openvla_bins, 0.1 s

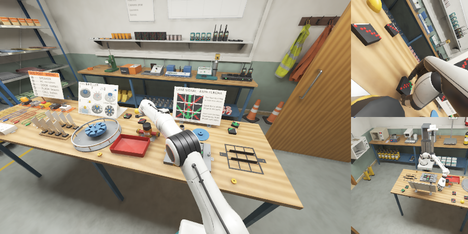R -91 66 970, 34 77 54, 16 -61 78, 35, tips 21 27 177, 21 106 178, 9 61 105, -14 57 94, -31 55 85. Base. Camera 655, 0 -81 -59

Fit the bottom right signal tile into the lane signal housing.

128 129 129 128 128 128 57 128 123 128 128 133 128 128 128 128 128 128 128 128 128 128 128 128 128
